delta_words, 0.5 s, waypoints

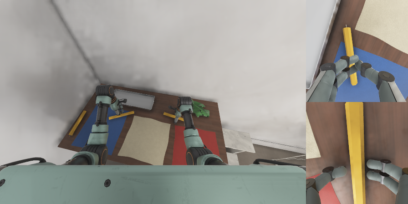R 189 756 360, -4 100 1, 35 0 94, 36, tips 0 -27 129, 12 25 130, -12 25 130. L -232 656 360, 10 99 1, 12 0 -99, 0, tips 0 4 145, 12 -5 146, -12 -4 146. Base. Head 0 55. Camera 1558, 0 83 56, 100 -1 0

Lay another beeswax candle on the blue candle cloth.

R down 4t500501500i500500500m500500500 L right 0 tipaway 0 open 1t500498500i500502499m500502499 B500500500 E500500
